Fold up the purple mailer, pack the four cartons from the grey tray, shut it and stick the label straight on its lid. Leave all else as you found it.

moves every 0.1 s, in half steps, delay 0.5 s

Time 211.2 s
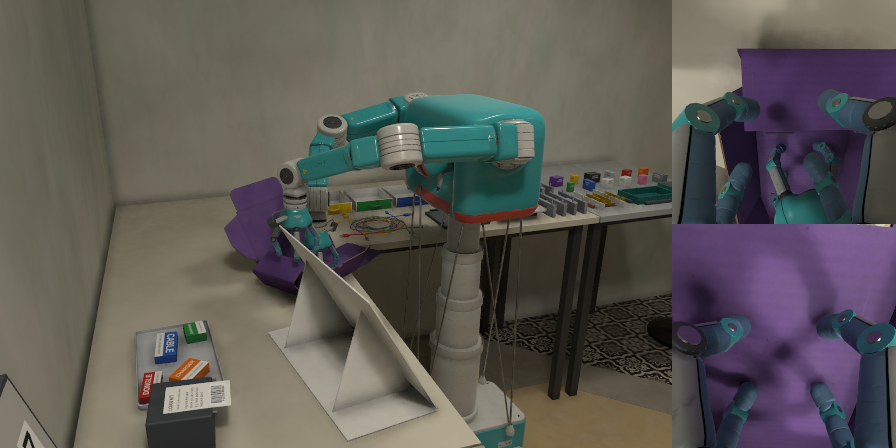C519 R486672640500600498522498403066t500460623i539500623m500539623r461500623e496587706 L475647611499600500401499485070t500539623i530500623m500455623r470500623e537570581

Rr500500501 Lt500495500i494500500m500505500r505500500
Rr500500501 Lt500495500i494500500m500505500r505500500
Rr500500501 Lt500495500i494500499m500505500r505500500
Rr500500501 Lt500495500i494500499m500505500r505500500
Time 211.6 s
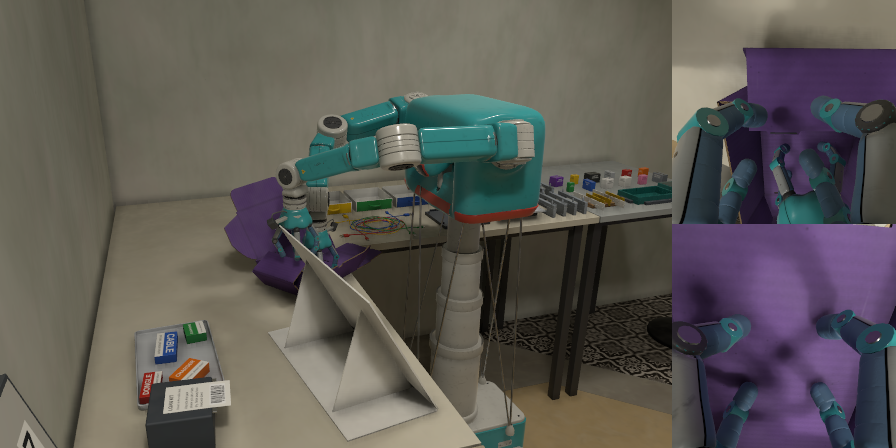C519 R487672640500600498522498403066t500460623i539500623m500540623r461500623e496587706 L475647611500600500401500485058t500533623i524500624m500461623r475500623e536570581

Ri498500501r499500500 Lt500495500i494500500m500505500r505500500
Lt500495500i495500500m500505500r505500500
Lt500495500i495500500m500505500r506500500
Rm500503502 Lt500495500i494500500m500505500r506500500
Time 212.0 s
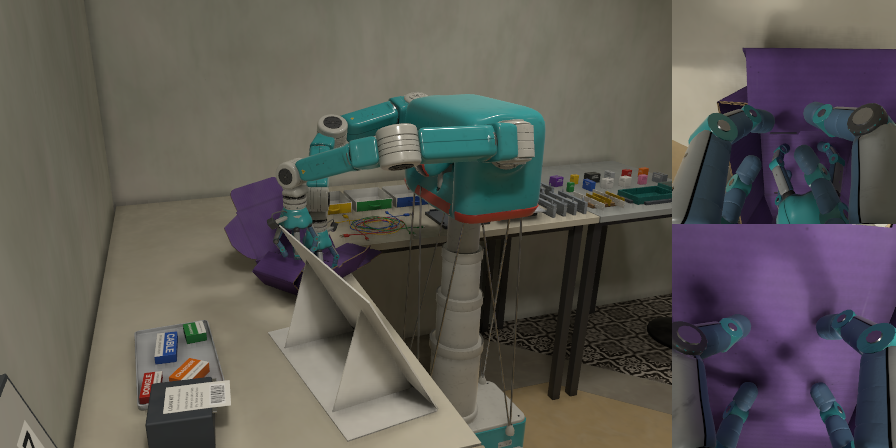C519 R487672640500600498522498403066t500460623i539500623m500540623r461500623e496587706 L475647611500600500401500485048t500527623i518500624m500466623r480500623e536570581

Lt500495500i495500500m500505500r506500500
Ri499500501 Lt500495500i494500500m500505500r506500500
Lt500495500m500505500r506500499
Lt500495500m500505500r505500499
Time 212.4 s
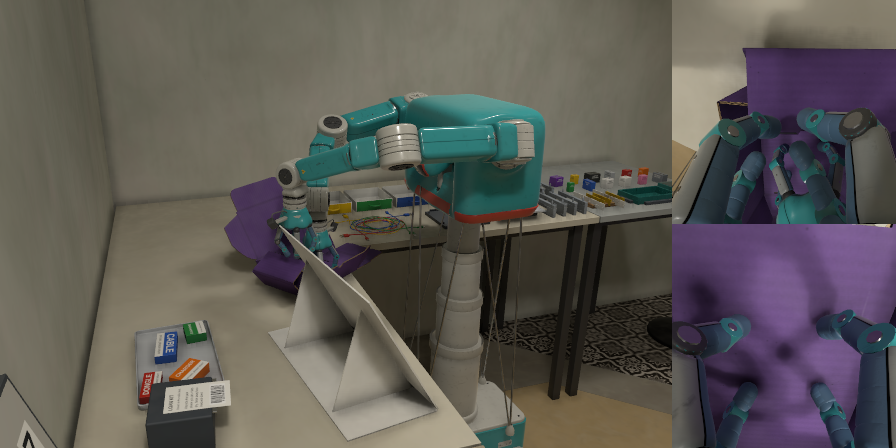C519 R487672640500600498522498403066t500460623i539500623m500540623r461500623e496587706 L475647611500600500401500485037t500521623i512500623m500471623r486500623e536570581

Rr499500501 Lt500495500m500505500
Lt500495500m500505500
Lt500495500m500505500
R504514507506502500500t500492500i509500501m500513502r490500501 Lt500508500i513500499m500499500r488500499
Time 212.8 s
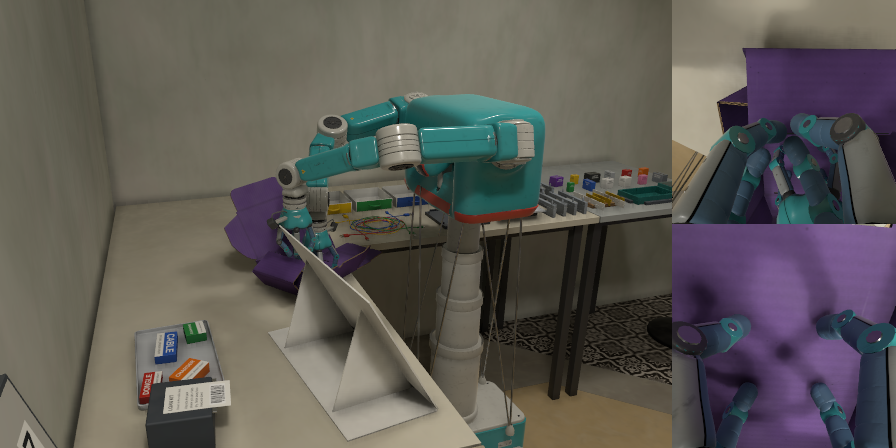C519 R487672640500600498522498403066t500460623i539500623m500540623r461500623e496587706 L475647611500600500401500485023t500514623i505500624m500478623r493500624e536570581

R498492508506512500500t500483500i520500501m500524500r479500500 Lt500517499i521500499m500490500r480500499
R496462507504514499500t500478500i533500498m500536497r467500498 Lt500524499i528500499m500481500r472500499
R501426504502508501500t500477500i529500498m500536494r469500497 Lt500526499i530500500m500475500r470500500
R516414511t500476495i526500493m500525492r475500493 Lt500525500i528500500m500474500r472500500
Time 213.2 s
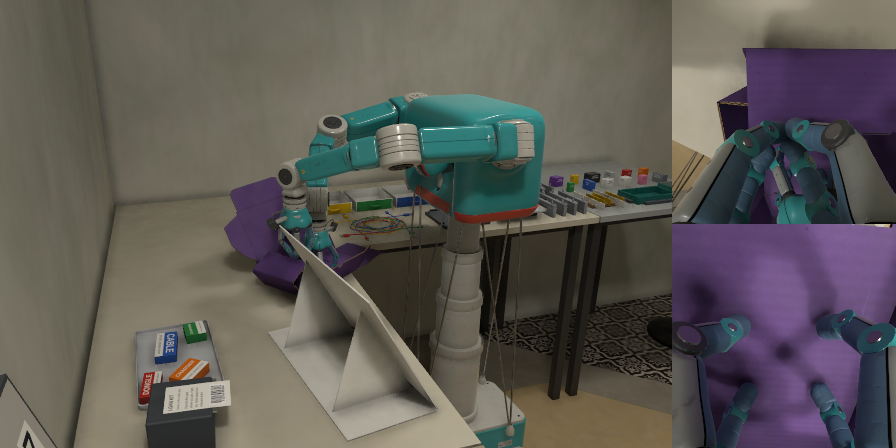C519 R487672640500600498522498403066t500460623i539500623m500540623r461500623e496587706 L475647611500600500401500485014t500510624i505500625m500483623r494500624e536570581

R527422522t500474489i523500488m500519489r479500489e485440525
R537440533502510501500t500476486i522500486m500517488r480500487e485442531 L504496509497500503500i511500499
R543458539502524501500t500483489 L508494523492500506500
R543474539500534500500t500490492 L511492534488500507500
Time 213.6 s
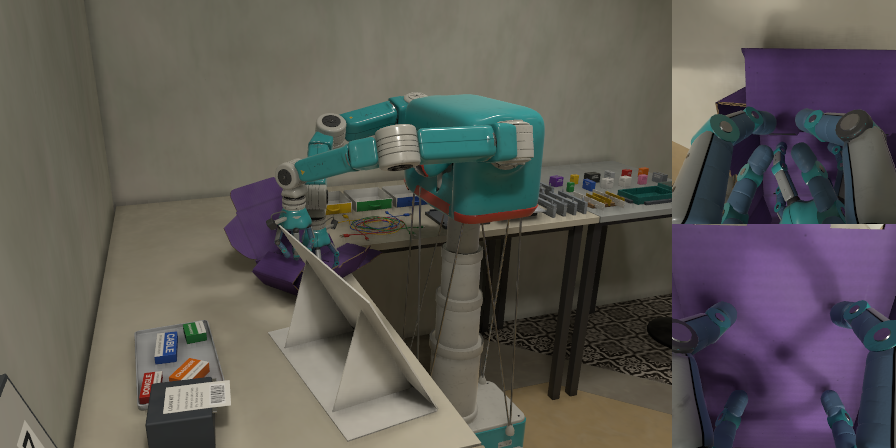C519 R486666641501600499515499401111t500441624i562500624m500566623r436500623e494581708 L474647611500600500401500485043t500529624i526500624m500473623r474500623e536570581

R540486536499540498500t500496496 L512492541488500507500
R535496532501540498500 L510496540489498509500e493478527
R531502531500540500500r499500499 L511502536489500509500
R529504529500542500500 L513506537487500509500
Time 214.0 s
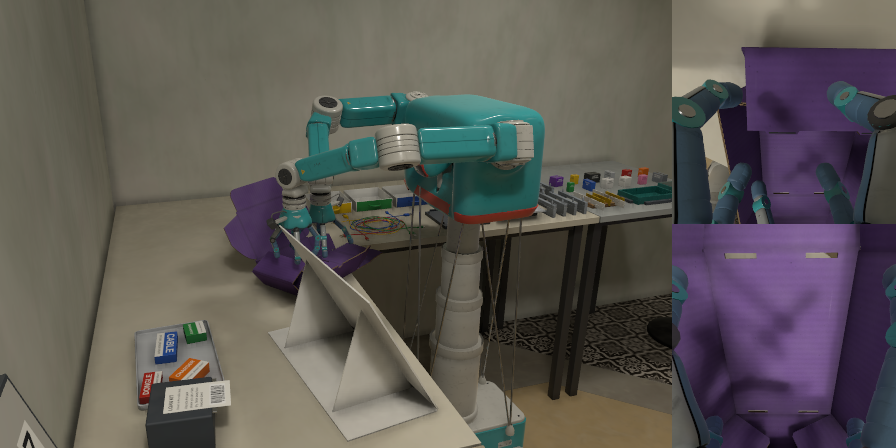C519 R492651646500600500509500400126t500410612i591500612m500592611r409500612e491569715 L475647612499600498401498485084t500549624i548500623m500451623r452500623e536568582

R531504529501542498500e498488514 L511510536487500509500
R531504529500542500500 L509518534487500509500
R532504527500542500500 L509522529490500508500
R532504527498542499500 L506526522492500506500
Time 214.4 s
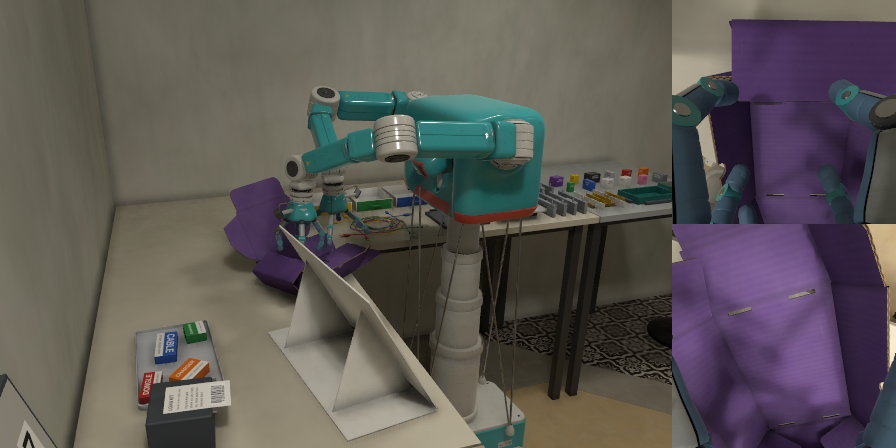C519 R500649654501600500480500402126t500404607i596500608m500596608r404500608e490565721 L476646620492599489402491485085t500549624i549500623m500451623r451500623e535564587

R533508530498542499500 L505532518493500504500
R537514531500540500500 L505534514495500505500
R543520531500540500500 L504534509497500503500e494518521
R537518525500532500500 L505534505498500501500
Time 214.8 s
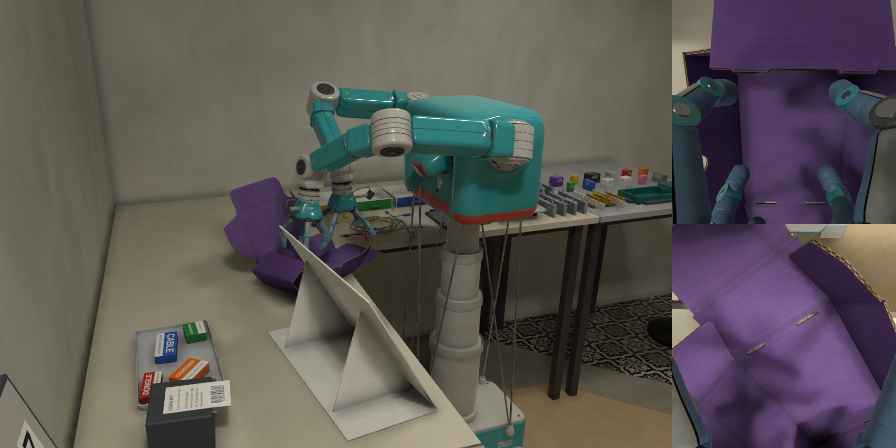C519 R507651660502600499450500413126t500404607i596500608m500596608r404500608e489563724 L478649627486597480402483486086t500549624i549500623m500451623r451500623e533564595

R520508512500516500500 L503536503
L502536501
L500534500
R500498500 L500526500
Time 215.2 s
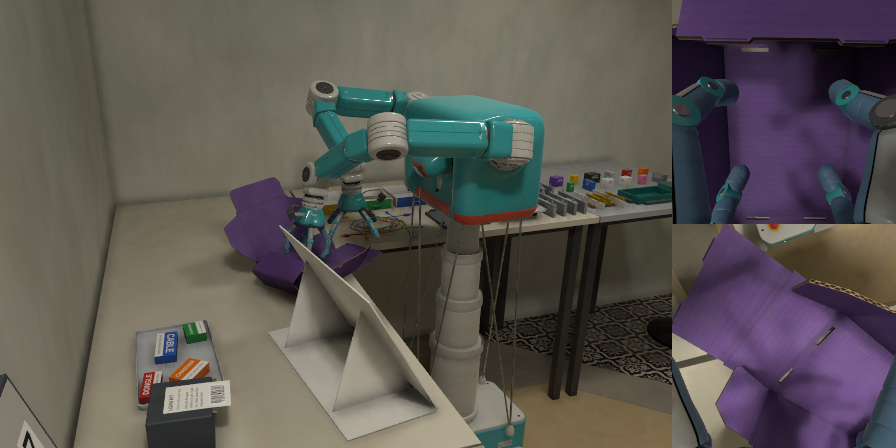C519 R514654667502600498426500433126t500404607i596500608m500596608r404500608e488564726 L479657631482595475403479487086t500549624i549500623m500451623r451500623e531569600

hold
hold
L502496501
hold
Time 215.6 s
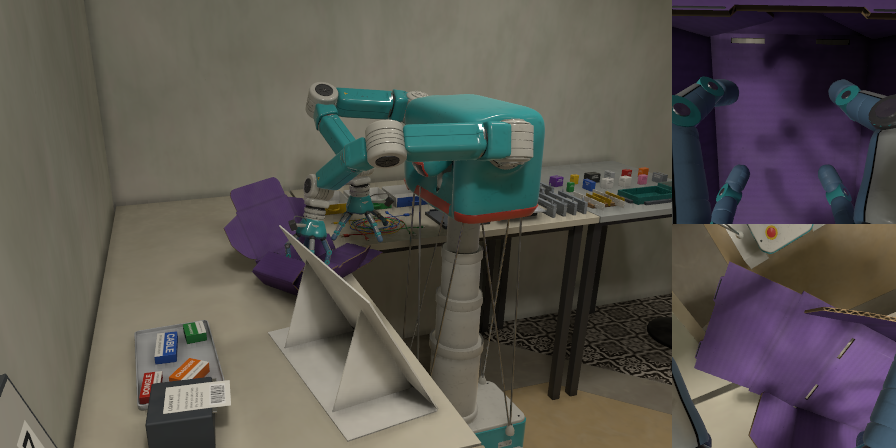C519 R518656669502600497419501442126t500404607i596500608m500596608r404500608e488564726 L479665631482595475403478488086t500549624i549500623m500451623r451500623e531575602

hold
hold
L502496501
hold
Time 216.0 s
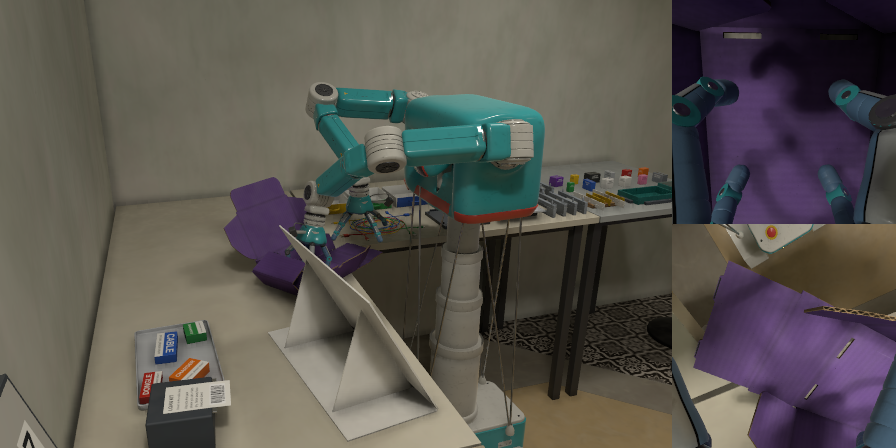C519 R518656669502600497419501442126t500404607i596500608m500596608r404500608e488564726 L479668631482595475403478488086t500549624i549500623m500451623r451500623e531576602

L502496501
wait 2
L501506502
L501516502
L501518502
L502516501
L502516501
L502518501
L502520501
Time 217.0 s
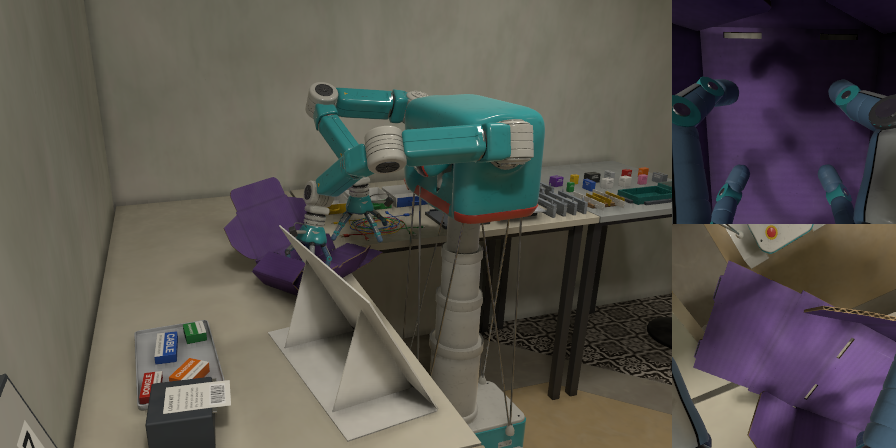C519 R518656669502600497419501442126t500404607i596500608m500596608r404500608e488565726 L479669632482595475403478488086t500549624i549500623m500451623r451500623e531578603

Lr499500501
hold
hold
R478496490499486498500t500493495i507500494m500506494r494500494 L502520499502498499500
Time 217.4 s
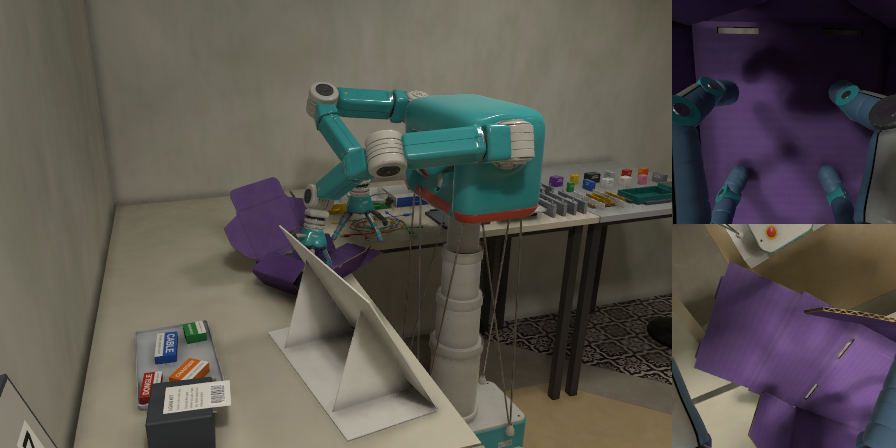C519 R518656669502600497419500442126t500404607i596500608m500596608r404500608e488564726 L479671632482595475403479488086t500549624i549500623m500450622r451500623e531579603

R454494479497470495500 L502520499507498496500m500501502
R439498481500468492500 L501520498507500496500
R436506491500472492500 L500520500507500496500r498500501
R445520504495480495500
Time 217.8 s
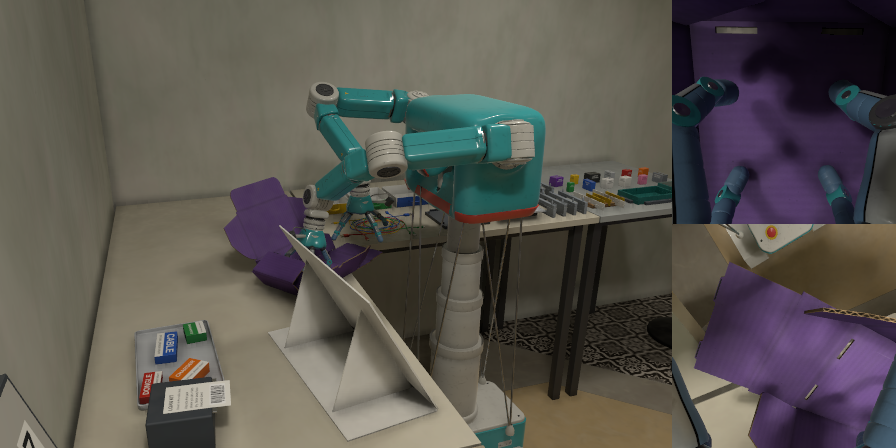C519 R518656669502600497419500442126t500404607i596500608m500596608r404500608e488565726 L479671632483595476403479488086t500550624i549500623m500450622r451500623e531579603

R457530513492488498500 Lm500501502r498500501
R469528514492496498500
R481518509495498496500 L504518501
R489508503
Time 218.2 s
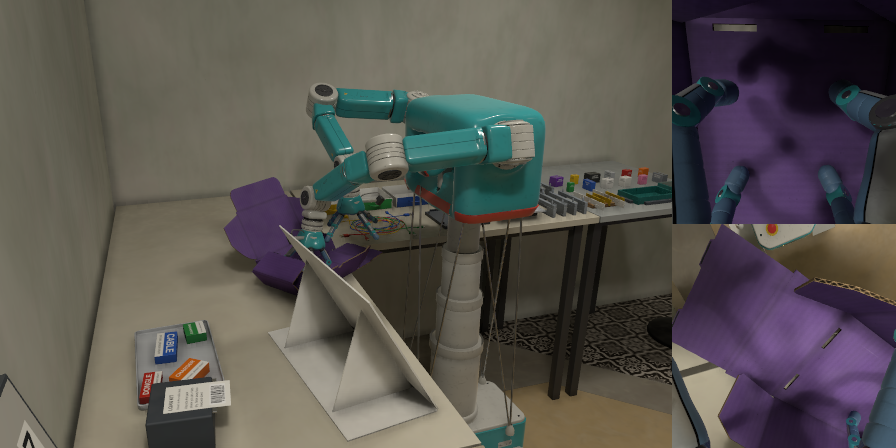C519 R508656666507600498432503427126t500398602i602500603m500600605r402500606e488567729 L479671631487597482402484487086t500550624i549500623m500450622r451500623e532581600

Lr497500501
Lm500501502
hold
R501498498
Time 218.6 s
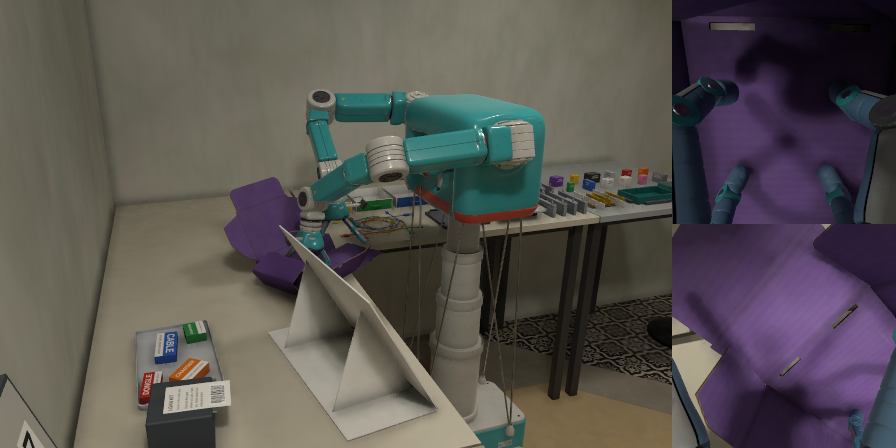C519 R499661668509599493437500422126t500397602i601500603m500600605r402500606e486572735 L479672631488598483402486487086t500550624i549500623m500450623r451500623e532581600

R509496490499498498500
R517492482
R522494479499496498500 Lr496500500
R522496479e503494474
R520500479500498500500r496500495e504496470 Le500506508
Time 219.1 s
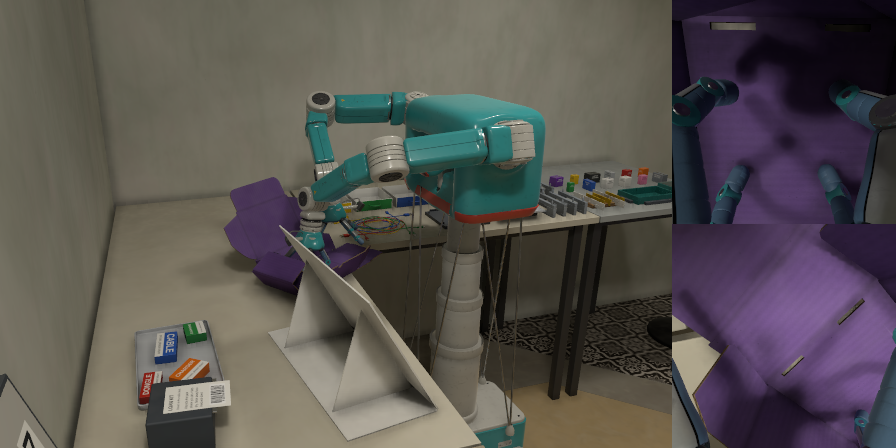C519 R498662668510599493438500422126t500397602i601500603m500601604r402500606e486573735 L479671631488598483402486486086t500550624i549500623m500450623r451500624e532581600

R516504480503498505500r495500495
R509510484506498510500
R503518490509498513500r494500493 Lm500500501r496500500
R499516496509498511500
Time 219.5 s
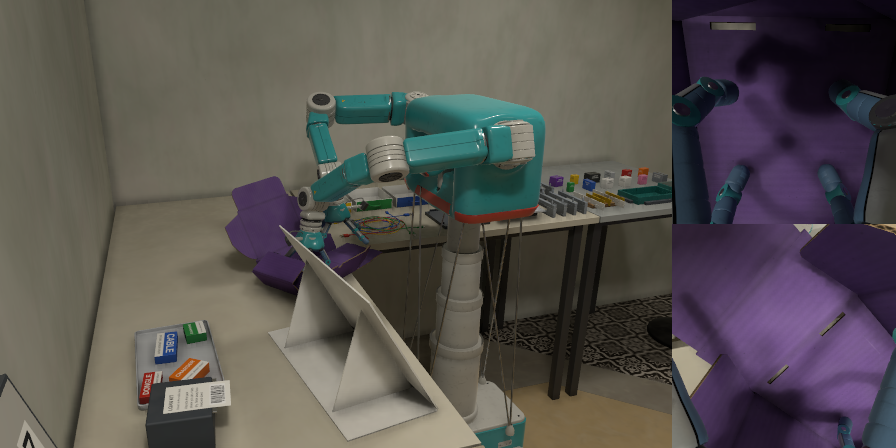C519 R503661664511599492440500420126t500397602i601500603m500602603r401500605e487572731 L479671631488598483402486486086t500550624i549500623m500450623r451500624e532581599

R498510499506498508500
Rr499500500
R498502499r500500501
hold
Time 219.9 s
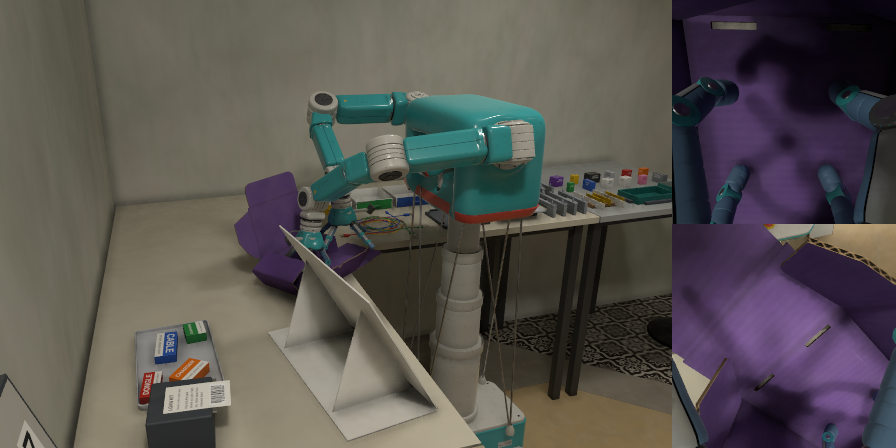C519 R506663661504600497440500420126t500397602i601500603m500602602r396500600e489572723 L479671631488598483402486486085t500550624i549500623m500451623r451500623e531581600

hold
R495496486496506493500 Lm500499501
R492492475492512490500
R493492473492512492500
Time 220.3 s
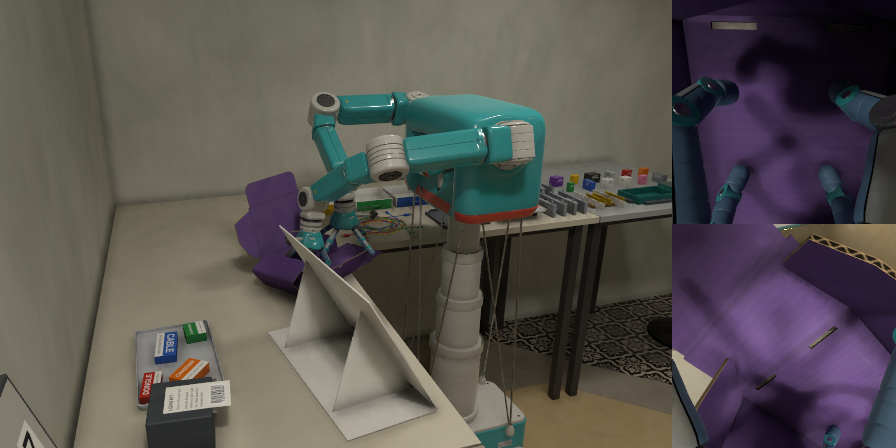C519 R506664661500600500440500420126t500397602i601500603m500602602r398500603e489572720 L479672631488598483402486486085t500550624i549500623m500451623r451500623e531581600

R496496476494510492500
R500498485497506495500r497500496 Lr495500500
R500500494r496500496
hold
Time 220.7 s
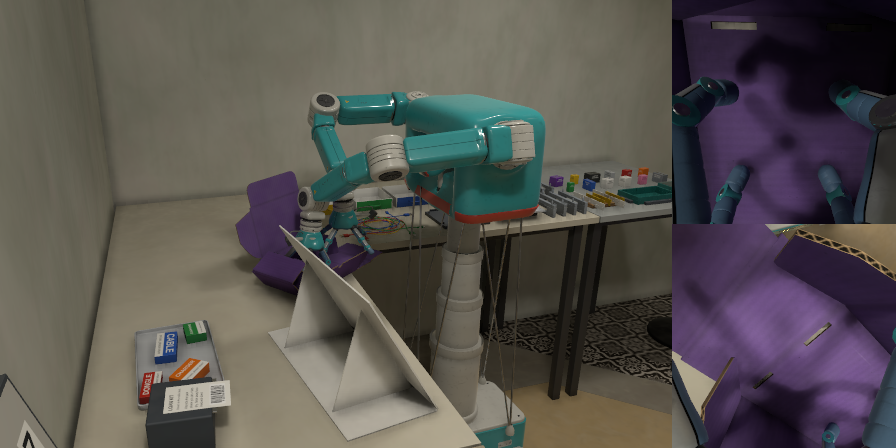C519 R505663658503600498436500423126t500397602i601500603m500602602r398500603e489572720 L479672631488598483402486486085t500550624i549500623m500451623r451500623e531581600

Lm500499502
hold
Ri497500503m500494506
Ri489500510m500486513
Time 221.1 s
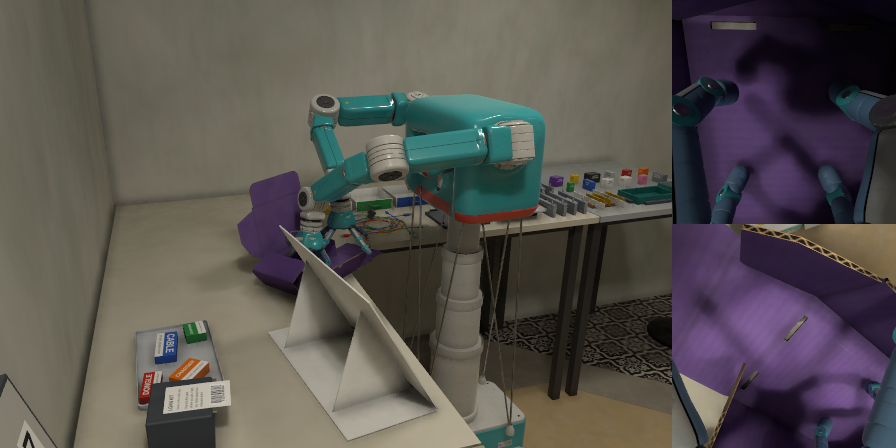C519 R505663655505600496432500427126t500397602i601500603m500602602r396500600e490573719 L479672631488598483402486486085t500550624i549500623m500451623r451500623e531581600

Ri483500514m500483514
Ri484500512m500483512
hold
Ri492500505m500491505
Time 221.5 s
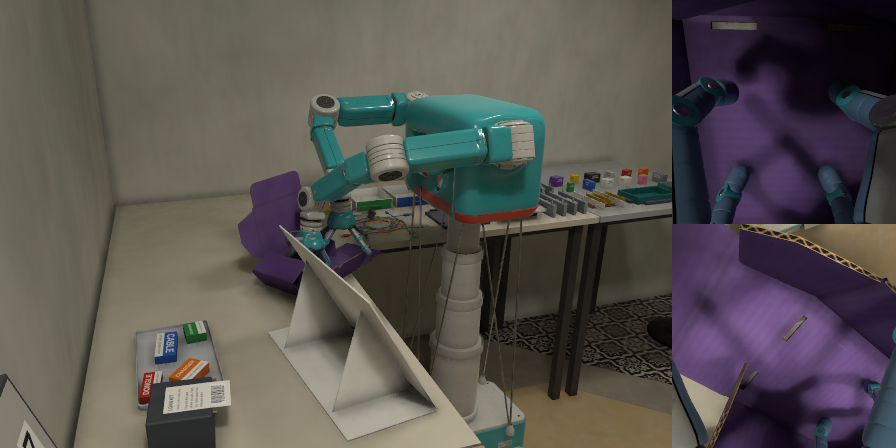C519 R505663655505600496432500427126t500397602i601500604m500602603r397500602e490573719 L479672631488598483402486486085t500550624i549500623m500451623r451500623e531581600

Ri495500503 Lm500498501r495500500
Rr500500499
hold
hold
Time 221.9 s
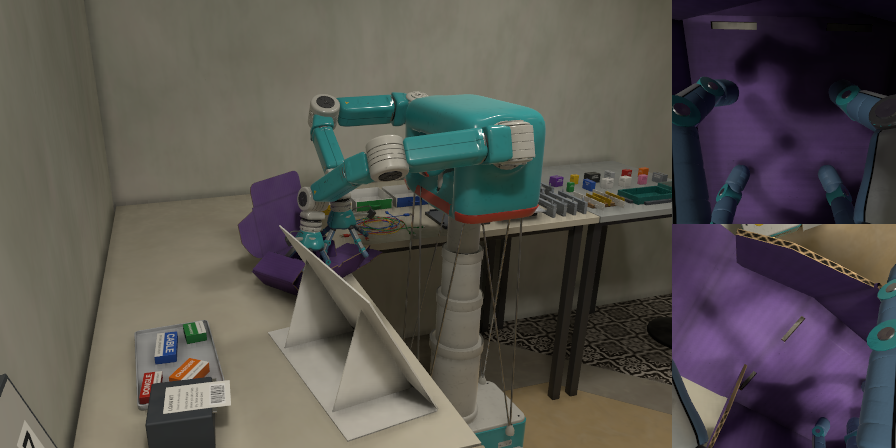C519 R505662655505600495432500427126t500397602i586500617m500583618r396500600e489573720 L479672631488598483402486486085t500550624i549500623m500451623r450500623e531581600

hold
R497502503501500498500
R497500503497500495500
R498498501498498493500 Lm500497502
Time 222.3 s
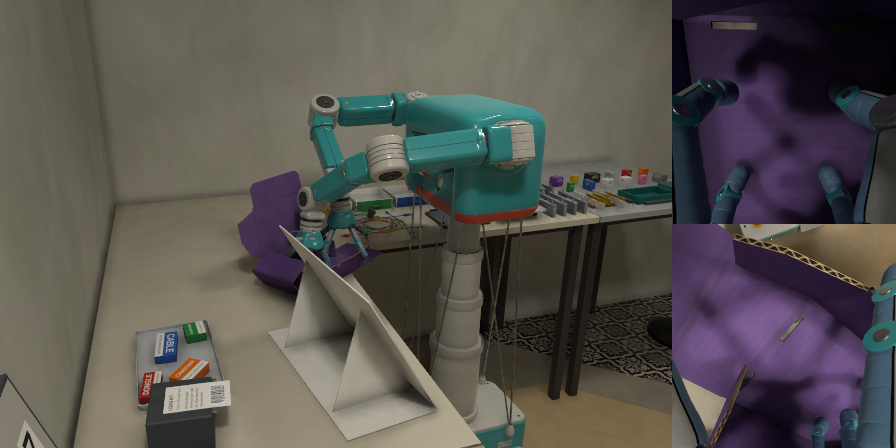C519 R505662655506600494432500427126t500397602i585500618m500578621r396500600e489573720 L479672631488598483402486486085t500550624i549500623m500451623r450500623e531581600

R498496501498498493500i496500502r502500502
Ri499500500
hold
Ri501500500r500501500
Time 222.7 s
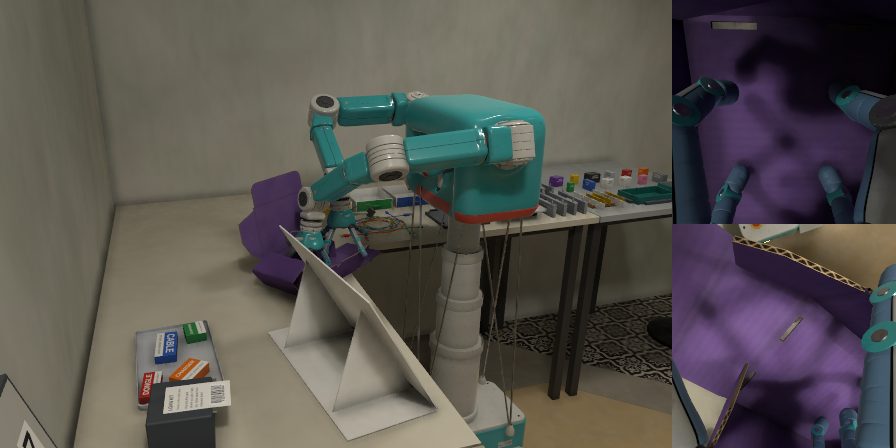C519 R505662655508599493431500427126t500397602i582500619m500578621r397500601e489573721 L479672631488598483402486486085t500550624i549500623m500451623r450500623e531581600

Ri500500501r499501499
Ri504500497
Ri504500497
Ri507500495r501500501
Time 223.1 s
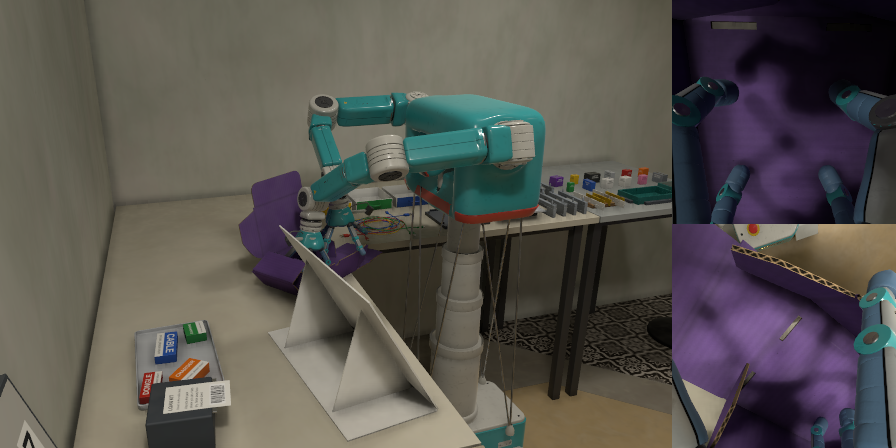C519 R505661655510599492432501427126t500397602i578500622m500578621r398500603e489574723 L479672631488598483402486486085t500550624i549500623m500451623r450500623e531581600

hold
Rr502500502 Lm500496501
Rr501500501
Ri505500497
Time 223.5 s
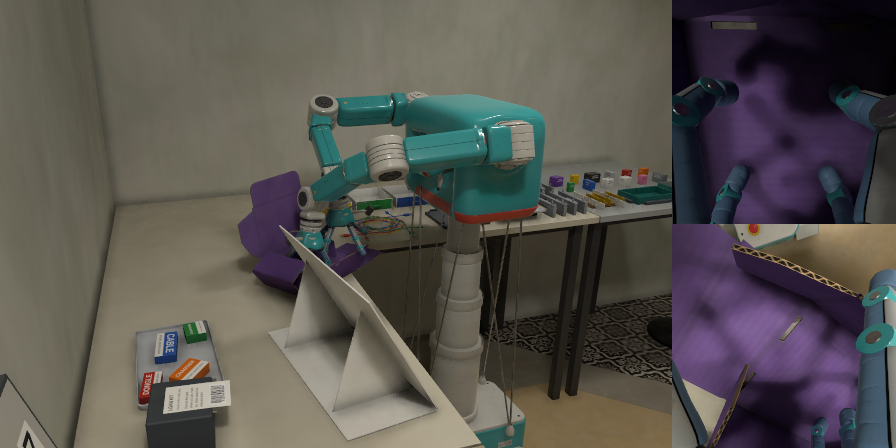C519 R505661655510599492432501427126t500397602i579500621m500578621r397500602e489574722 L479672631489598483402486486085t500550624i549500623m500451623r450500623e531581600

hold
hold
Lr495500501
hold
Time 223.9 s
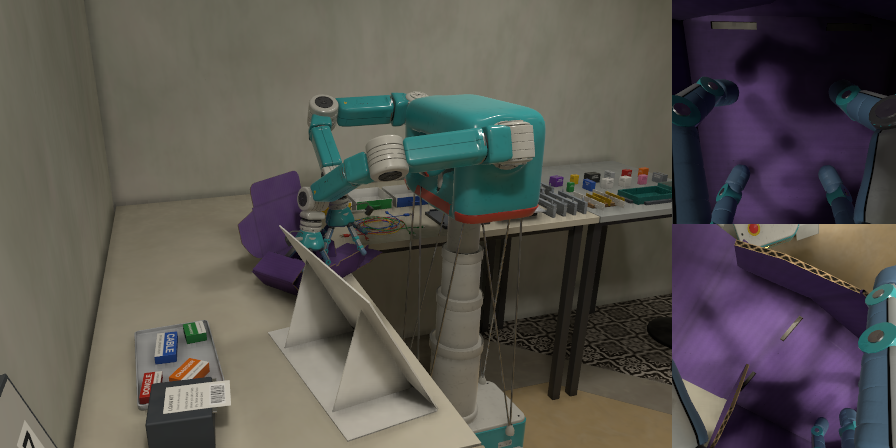C519 R505661655510599492432501427126t500397602i581500620m500578621r398500602e489574723 L479672631488598483402486486085t500550624i549500623m500451623r450500623e531581600

hold
hold
R498504499501498502500t500509507i509500492m500502498r506500505
R497504503504498507500t500513510i505500494r510500508 Lm500495501
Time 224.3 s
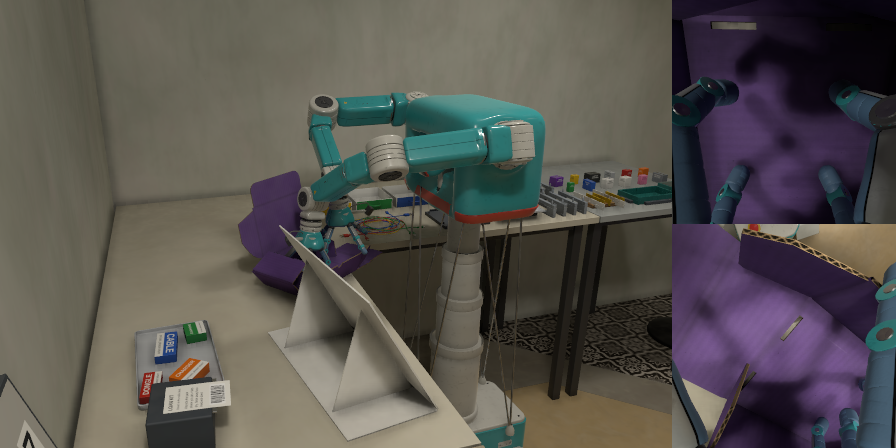C519 R505661655510599492432501427126t500397602i585500617m500578621r398500602e489574723 L479672631488598483402486486085t500550624i549500623m500451623r450500623e531581600

R495502503t500512509i505500495r509500507
R495500505503498503500t500509506i500500498r508500505
R492500506t500509506i493500503r511500507 Lr495500500
R492500506501500502500t500505504i491500506r512500509
R492498506503500503500t500504503i503500498r511500508
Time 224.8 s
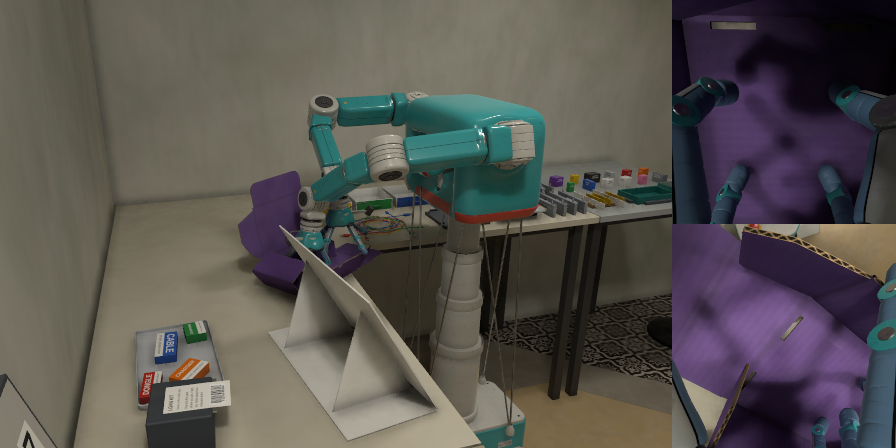C519 R505661655508600494432501427126t500402606i589500615m500578620r400500604e489573721 L479671631488598483402486486085t500550624i549500623m500451623r450500623e531581600

R492500506t500504503r505500504
R492502506503500503500t500502501i498500501m500496502r507500503
R492500506t500510505i484500509m500481507r520500508
R495498503502498501500t500504502i490500507m500490505r511500505
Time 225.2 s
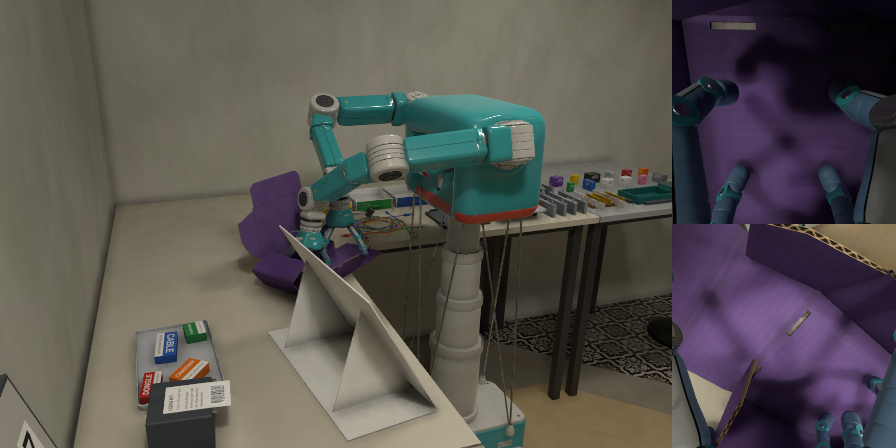C519 R503662656505600496432500426126t500415615i589500613m500580619r410500612e489572721 L479672631488598484402486486085t500550624i549500623m500451623r450500623e531581600

R495500503502498501500t500505502i489500506m500493503r509500504
Rt500497499i493500505m500511495r494500498
Ri492500506r493500498
Ri492500505r493500497
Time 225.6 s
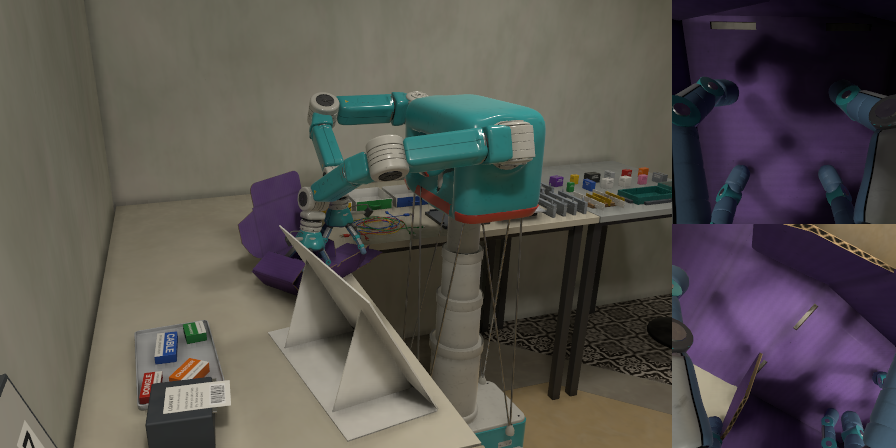C519 R502661658502600498432500427126t500419618i593500610m500578620r417500617e489572721 L479672631488598483402486486085t500550624i549500623m500451623r450500623e531581600

Ri492500505m500505498r497500498 Lm500494501
Ri492500504
Ri493500504
Rr501500501
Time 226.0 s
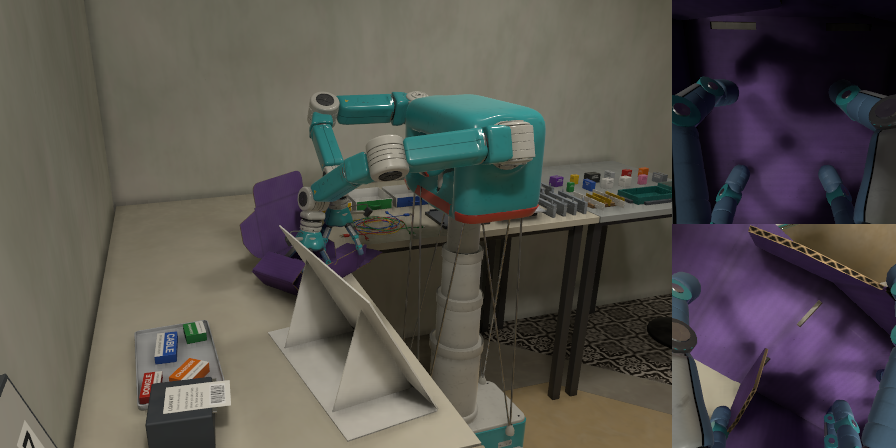C519 R502661658502600499432500427126t500423620i584500616m500573622r423500620e489571721 L479672631488598483402486486085t500550624i549500623m500451623r450500623e531581600

Ri494500503 Lr495500500
Ri494500503r502500502
Rt500504502i495500502m500495503r505500503
R499500498t500505503i498500501r508500504
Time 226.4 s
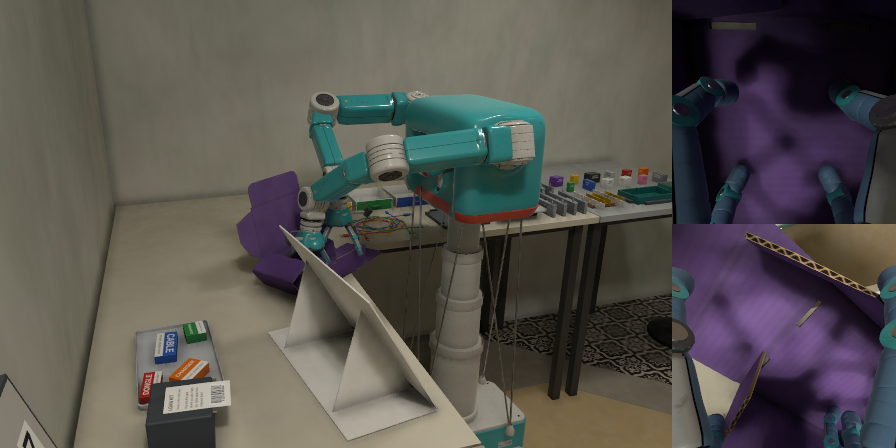C519 R502661658502600498432500426126t500420619i581500619m500580619r417500617e489572721 L479672631488598483402486486085t500550624i549500623m500451623r450500623e531581600

R501500496t500503501i492500503m500493503r509500504
R502500494t500504501i489500505m500492503r511500505
R500500494t500504501i488500505m500492503r511500504
Rt500504502m500494502r509500504
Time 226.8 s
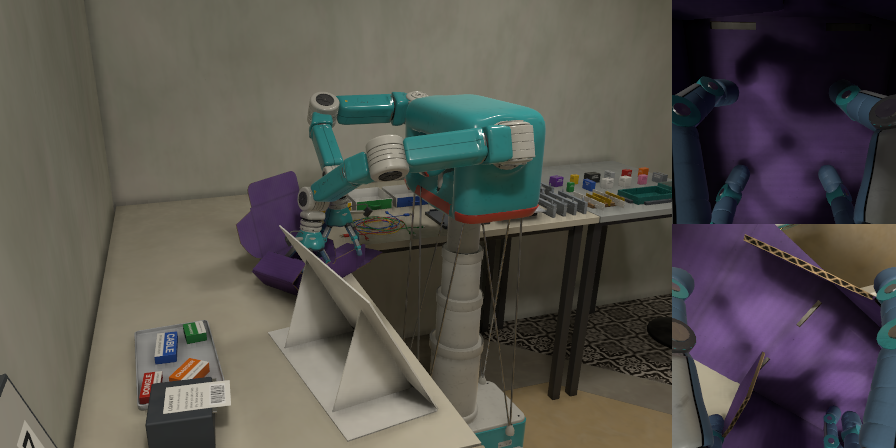C519 R502661658503600498432500427126t500420619i580500619m500580619r417500617e489572721 L479672631488598483402486486085t500550624i549500623m500451623r450500623e531581600

Rt500506503i488500505m500492503r511500505
Rt500497500i503500499m500506498r497500500
Ri506500499 Lm500493501
Ri507500497r494500497
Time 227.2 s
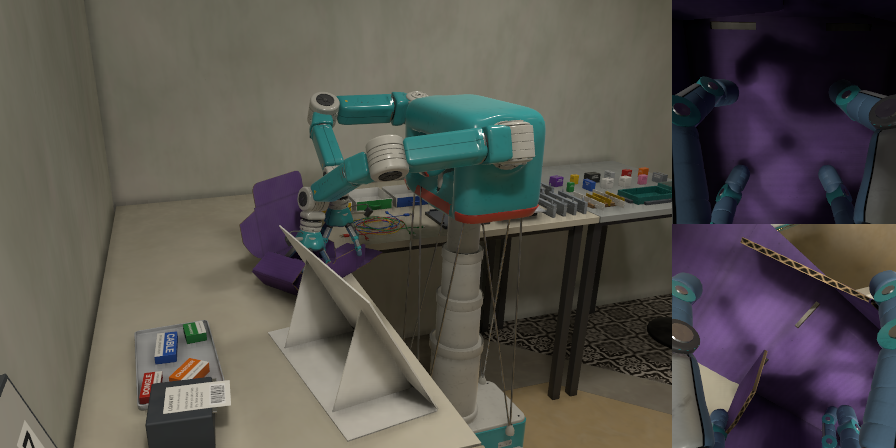C519 R502661657502600499432500427126t500426622i575500621m500572623r424500621e489572720 L479672631488598483402486486085t500550624i549500623m500451623r450500623e531581600

Ri504500498r497500498
Rr498500499
hold
Ri499500501r500500501
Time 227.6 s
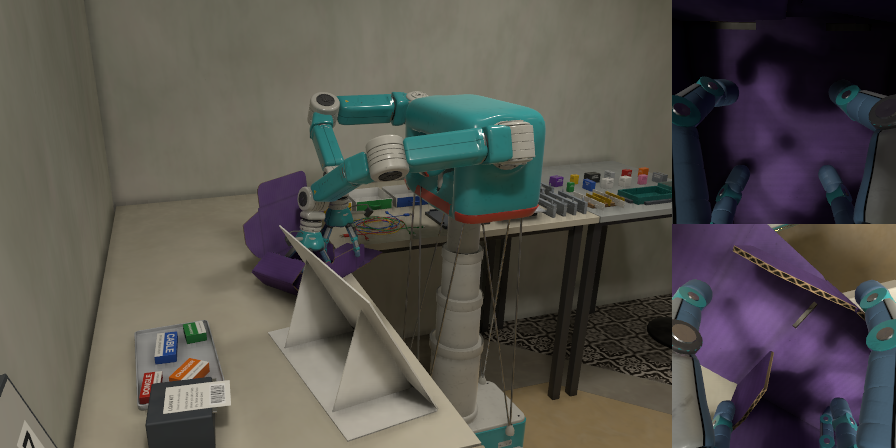C519 R502661657502600499432500427126t500428623i571500623m500569624r428500624e489572720 L479672631488598483402486486085t500550624i549500623m500451623r450500623e531581600

Ri498500501r502500501
Ri497500502r503500501 B506500500
Ri496500502r504500501 B519500500
Ri495500502r503500501 Lr497500499 B528500500
